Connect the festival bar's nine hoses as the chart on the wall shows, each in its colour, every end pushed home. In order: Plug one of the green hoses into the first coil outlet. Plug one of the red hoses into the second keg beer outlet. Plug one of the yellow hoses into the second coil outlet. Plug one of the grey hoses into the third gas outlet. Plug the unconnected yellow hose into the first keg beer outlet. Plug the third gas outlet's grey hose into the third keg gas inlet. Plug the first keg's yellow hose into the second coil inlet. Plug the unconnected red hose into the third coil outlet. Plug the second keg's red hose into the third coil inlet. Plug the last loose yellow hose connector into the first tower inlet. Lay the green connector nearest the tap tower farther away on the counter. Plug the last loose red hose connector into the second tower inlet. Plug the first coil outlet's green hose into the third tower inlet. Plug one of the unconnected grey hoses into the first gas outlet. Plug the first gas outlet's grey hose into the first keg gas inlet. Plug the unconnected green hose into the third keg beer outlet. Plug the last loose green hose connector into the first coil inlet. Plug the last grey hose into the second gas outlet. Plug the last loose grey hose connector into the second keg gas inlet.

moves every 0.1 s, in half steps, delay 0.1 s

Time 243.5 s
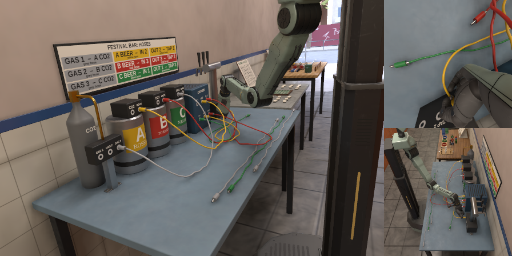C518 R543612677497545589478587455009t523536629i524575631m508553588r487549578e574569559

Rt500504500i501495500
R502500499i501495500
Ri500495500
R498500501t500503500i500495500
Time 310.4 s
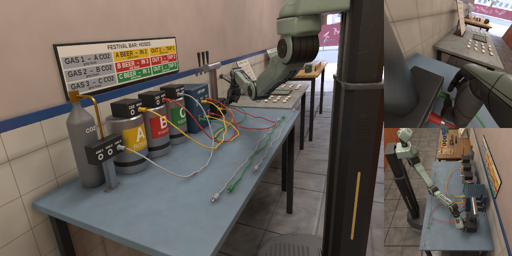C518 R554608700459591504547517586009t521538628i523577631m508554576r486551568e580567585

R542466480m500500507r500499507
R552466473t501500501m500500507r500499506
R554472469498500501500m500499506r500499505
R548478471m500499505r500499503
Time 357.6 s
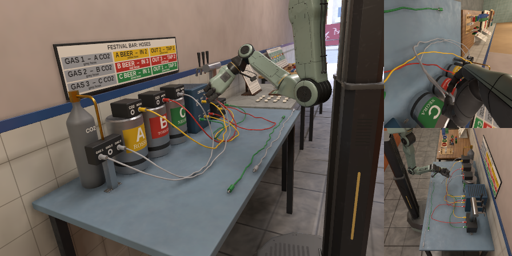C518 R513564558444559558447529420001t521542628i526571631m508554575r486552567e603553485

R444468432508486494500
R446472435507488493500t505522488i503479486
R447474437505490494500
R447476437505492494500
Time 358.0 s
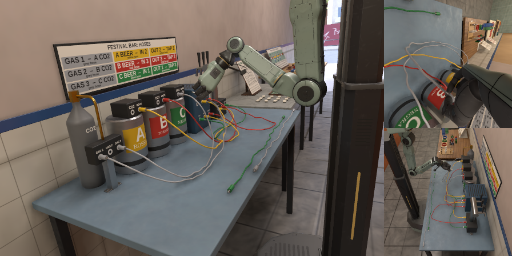C518 R501558543442559557456537418001t521542628i525571631m508554575r486552567e603553492

R449480436504496492500
R449484436503498490500
R448486434503498490500
R444486432502500489500
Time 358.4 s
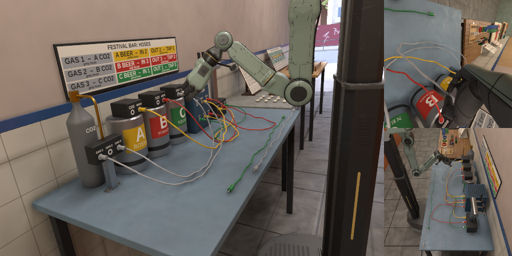C518 R490554529445560558461543419001t521542628i525571631m508554575r486552567e596554498

R441488427501502487500
R434494424498506484500
R424502417496510481500
R415508416495514479500
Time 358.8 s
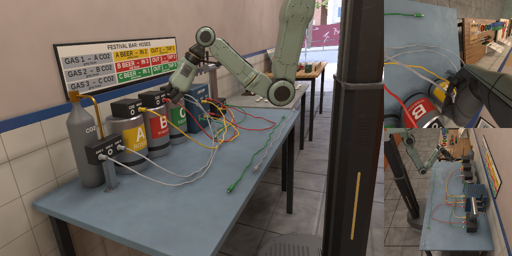C518 R476552513455565561463548421001t521542628i525571631m508554575r486552567e578553500

R413520427492516479500t506522488
R416530444490518480500
R423534471490516483500
R430534496491514487500
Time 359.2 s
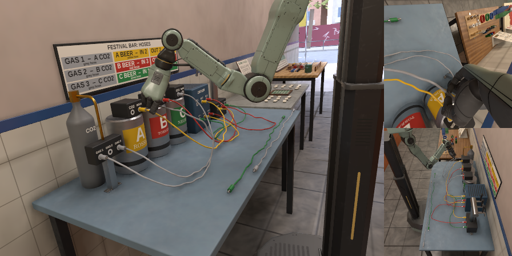C518 R458558498475573563460551424001t522542628i525571631m508554575r486552567e554546495

R445526512493510493500
R460514519494506499500
R477506516
R488502511
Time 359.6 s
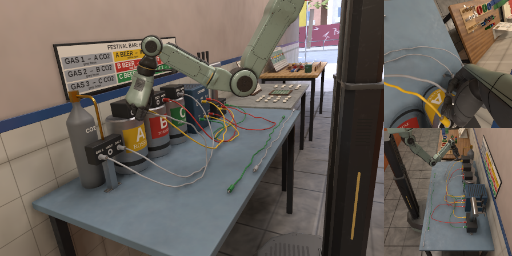C518 R447562500483577562458551425001t522542629i525571631m508554575r486552567e542540495

R495500506t505520489i504481488
Rt504516492i502485491m500500499r500501499
Rt503512494i502489493m500501498r500501498
Rt502510496i502491495m500500499r500500499
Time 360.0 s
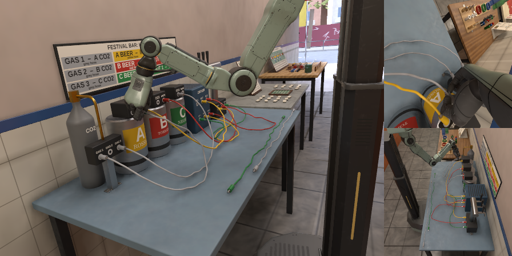C518 R446563501483577561458550425001t523542629i524570630m508554575r486552567e541539495

R500500500t502510495
Rm500500501r500500501
hold
hold
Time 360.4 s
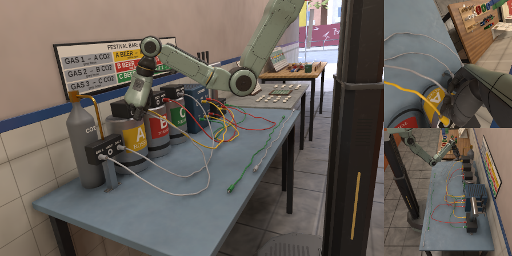C518 R446563501482577561458550425002t524542629i524570630m508554574r486552566e541539495

hold
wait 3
R492506506
R484510512
R484508512
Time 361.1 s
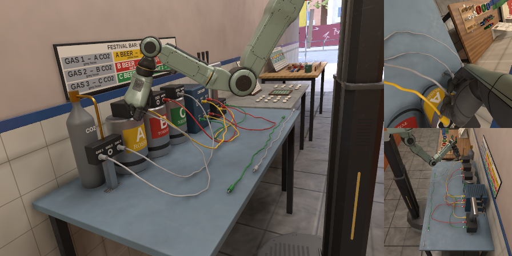C518 R446563501482577561458550425002t524542629i524570630m508555575r486552567e541539496

R487502507
R491500504
R492498506
R493494505500498500500
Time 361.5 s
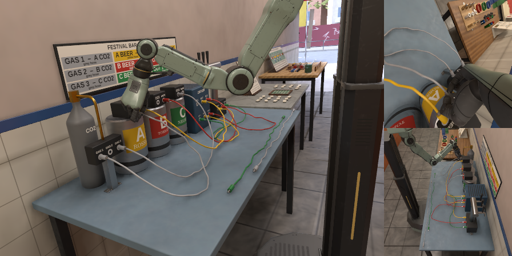C518 R443564503483577561458550425002t524542629i524570630m508555575r486552567e539538496

R494490502500494500500
R496490501500494500500
R497492502500494500500
R494494502t500513494i502488493m500499501r500499501
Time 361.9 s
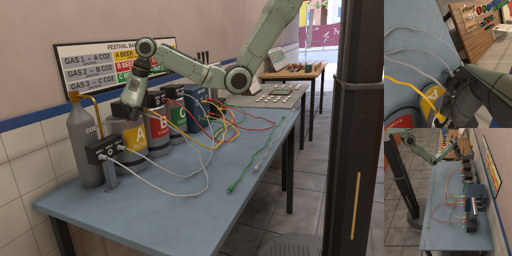C518 R441563504481577561460550423002t525541629i525571630m508555575r486552567e538537497

R492496503t500515493i502486492
R493496505t500517491i503484491
R494496509t501519489i504482489
R493498507t501521488i504480488
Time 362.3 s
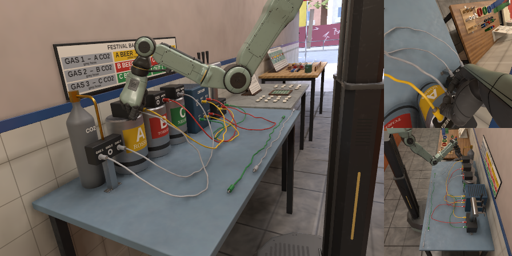C518 R441562504480577560462550423001t525542629i524571630m508554576r486552568e537536497

R492498506t501522487i504479487
R493498505498500501500
hold
hold
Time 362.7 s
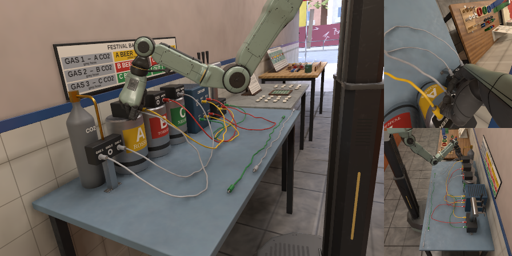C518 R440562505480578560462550422001t525542629i526570630m508554576r486551568e537536497

hold
hold
R498500501t500512494i501489494
R500500500t499500500i500499500
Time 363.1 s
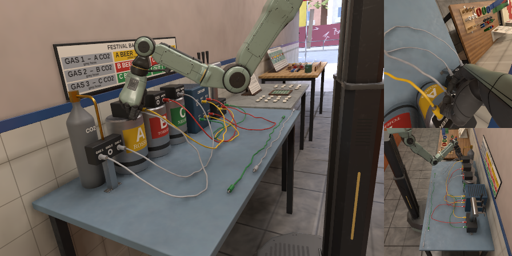C518 R440562505480578560461550422001t525542629i526570630m508554576r486551568e537536497

R502500499t500499500i500501500
R503500498
R509504496t501499500i500501500
R516506491
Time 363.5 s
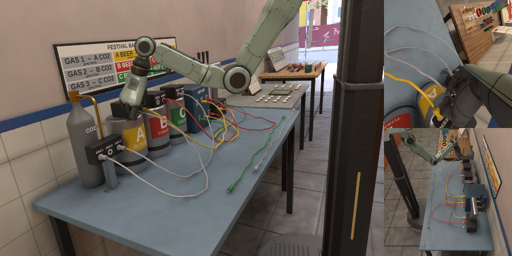C518 R440562504479578560461550422004t524540629i526572631m508554576r486551568e537537497

R519506492t500496499i500504499
R517506493t500495499
R511504495t499497500i499503500m500499505r500498504
Rt498499500m500499507r500499506
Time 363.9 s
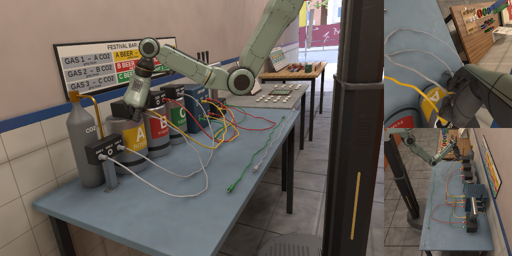C518 R444564503479578560461550422009t525536628i526576630m508554576r486551568e540539497

R500500500i498500500m500500507r500499506
Ri499500500m500500507r500499507
Rt499502500i499499500m499500507r500498507
Rt499505500i500496500
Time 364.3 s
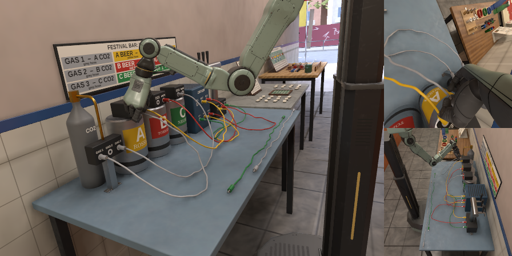C518 R444564502479578560461550422009t523536628i524576630m508553585r486549576e541539497

R503500500
R503502500i500495500m500500501
R502502499i500495500
Rt500501500
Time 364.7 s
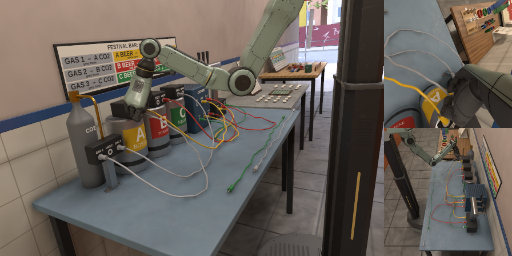C518 R445564502479578560461550422002t522541628i524571630m508552589r486548580e541539497

R500500500t500502500i500495500
R498500501t500503500i500495500
R497498502t500504500i500495500
R495498503t500501500i501495500
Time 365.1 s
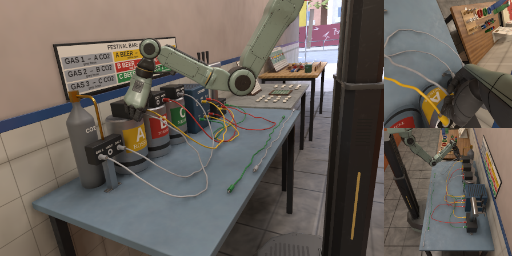C518 R445564502480578560461550422000t522543629i525566631m508552589r486548580e541539496

R493498505t500499500i501495499
R486498508t500502499i500497499
R479498512t500508497i501494496m500500498r500501497
R477498516t501513495i502491494m500500496r500500496
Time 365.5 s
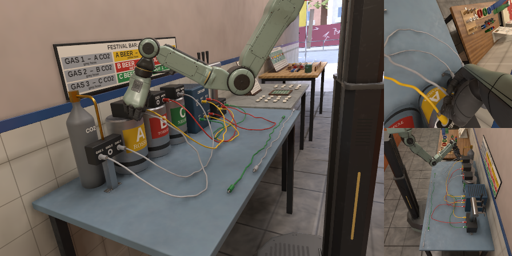C518 R444564503480578560462550422000t523542629i525564631m508552589r486548580e540538497

R475498520t500513494i502489493
R472498520i502489494m500500496r500500497
R474502516m500500496r500500497
R476500515r500500497
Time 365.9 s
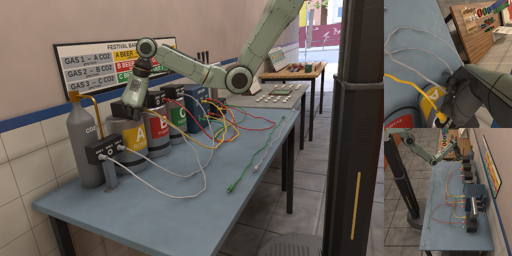C518 R442564504480578560462550422000t525545627i528564629m508552584r486548575e538537497

R477500516t499511496m500500496r500501497
Rm500500496r500501497
hold
R479500515i498489495m500500497r500500497
